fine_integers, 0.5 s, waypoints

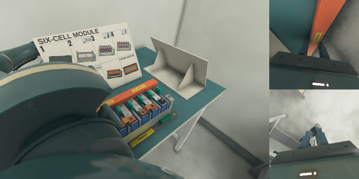R 350 -299 108, 0 0 -100, -50 -87 0, 29. L 130 809 26, 51 23 -83, 1 96 27, 32. Base. Head 55 42. Camera 77 68 423, 43 61 -67, 82 -57 0
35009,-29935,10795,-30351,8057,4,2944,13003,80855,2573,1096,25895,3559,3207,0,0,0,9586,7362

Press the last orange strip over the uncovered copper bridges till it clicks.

35008,-29940,10805,-30349,8058,3,2944,13061,80349,9156,1565,25859,3451,11,3,0,0,9573,7363
